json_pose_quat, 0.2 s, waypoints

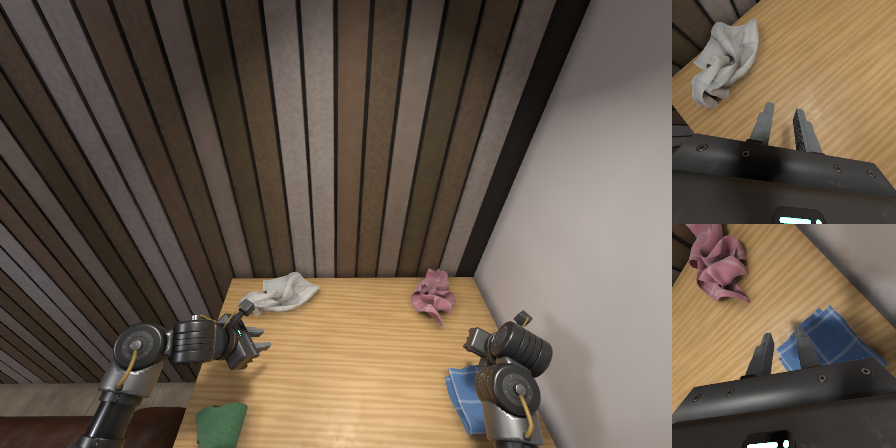R 511 -349 920, 45 -8 -89, -47 -86 -17, 30. L 533 183 939, 49 -39 -78, -79 -57 -21, 28. Base. Head 0 38. Camera 136 0 1610, 79 0 -62, 0 -100 0
{"right": {"position": [0.511, -0.349, 0.920], "rotation": [0.024, -0.936, 0.259, -0.235], "gripper": 0.030}, "left": {"position": [0.533, 0.183, 0.939], "rotation": [0.055, 0.825, -0.459, 0.325], "gripper": 0.028}, "base": [0.000, 0.000, 0.000], "head": [0.000, 0.664]}

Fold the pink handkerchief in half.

{"right": {"position": [0.529, -0.345, 0.919], "rotation": [0.014, -0.952, 0.182, -0.244]}, "left": {"position": [0.532, 0.183, 0.939]}}
